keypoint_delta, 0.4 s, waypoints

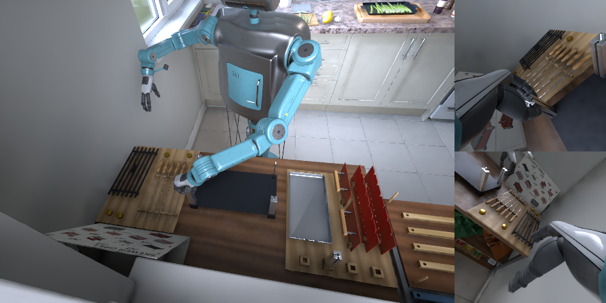R -442 704 959, 0 100 0, -25 0 -97, 96, tips 15 -12 123, 21 106 124, 4 106 125. L -218 789 468, -1 100 0, 98 1 -17, 19, tips 15 -29 124, 24 -63 126, 6 -63 126. Base. Camera 921, -6 76 64, 100 8 0

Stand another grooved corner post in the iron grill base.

R500500500t500500500i500500500 L500489500507499499495499501t500503500i500496500m500496500 B500500500
